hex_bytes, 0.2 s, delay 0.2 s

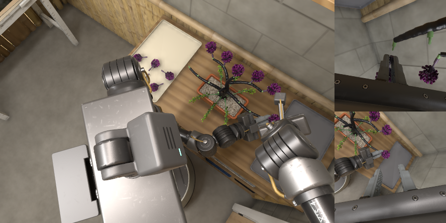R 309 690 166, 38 84 40, 86 -48 18, 36. L 381 985 253, 91 13 38, -29 -44 85, 7. Base. Camera 1983, -4 96 28, 100 4 0

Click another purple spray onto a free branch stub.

800800800800800800AC583D80980F8098087DAFFF800800800
